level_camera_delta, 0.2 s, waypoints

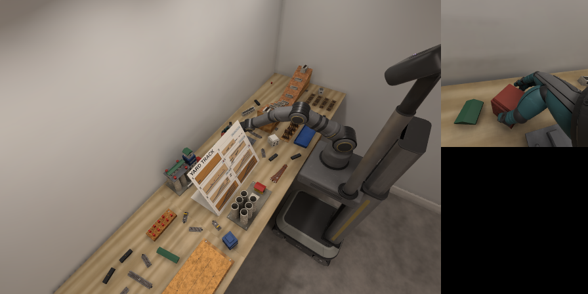R -52 1050 987, -58 78 -23, -30 6 95, 61, tips 13 6 104, 18 87 105, 3 71 105. Base. Camera 1091, -6 76 65, 100 8 0

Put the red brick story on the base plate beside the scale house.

R500484500500500500487t500510500i500493502m500497499 B500500500
